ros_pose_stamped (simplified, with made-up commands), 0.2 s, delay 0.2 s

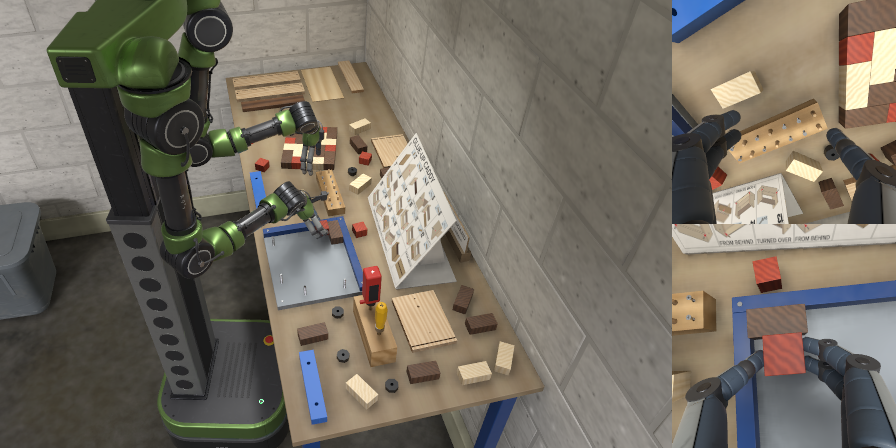R 369 110 74, 44 11 -89, 24 -97 1, 35, tips 0 -26 145, 12 26 146, -12 26 146. L 333 379 128, 1 0 -100, 28 96 0, 95, tips 0 57 146, 12 -55 147, -12 -55 147. Base. Camera 452 -1193 1345, -2 72 -69, 100 3 0
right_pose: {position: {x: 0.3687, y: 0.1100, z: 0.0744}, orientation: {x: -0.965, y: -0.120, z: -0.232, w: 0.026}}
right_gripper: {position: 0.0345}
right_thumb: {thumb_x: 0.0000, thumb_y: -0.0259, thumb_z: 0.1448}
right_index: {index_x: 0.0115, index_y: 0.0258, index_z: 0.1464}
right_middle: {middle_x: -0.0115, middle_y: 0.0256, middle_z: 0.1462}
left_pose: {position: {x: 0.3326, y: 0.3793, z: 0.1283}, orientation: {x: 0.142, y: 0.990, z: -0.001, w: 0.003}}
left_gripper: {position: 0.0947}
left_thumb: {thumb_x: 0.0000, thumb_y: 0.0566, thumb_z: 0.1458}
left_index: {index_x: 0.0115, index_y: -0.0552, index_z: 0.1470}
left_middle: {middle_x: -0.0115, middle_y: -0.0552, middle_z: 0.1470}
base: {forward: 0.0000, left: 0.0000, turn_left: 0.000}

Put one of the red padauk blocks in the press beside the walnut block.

right_pose: {position: {x: 0.3710, y: 0.1116, z: 0.0406}, orientation: {x: -0.965, y: -0.121, z: -0.232, w: 0.024}}
right_gripper: {position: 0.0194}
right_thumb: {thumb_x: 0.0000, thumb_y: -0.0153, thumb_z: 0.1422}
right_index: {index_x: 0.0115, index_y: 0.0163, index_z: 0.1439}
right_middle: {middle_x: -0.0115, middle_y: 0.0172, middle_z: 0.1438}
left_pose: {position: {x: 0.3028, y: 0.3207, z: 0.0905}, orientation: {x: -0.041, y: 0.999, z: -0.001, w: 0.002}}
left_gripper: {position: 0.0953}
left_thumb: {thumb_x: 0.0000, thumb_y: 0.0569, thumb_z: 0.1457}
left_index: {index_x: 0.0115, index_y: -0.0555, index_z: 0.1470}
left_middle: {middle_x: -0.0115, middle_y: -0.0556, middle_z: 0.1469}
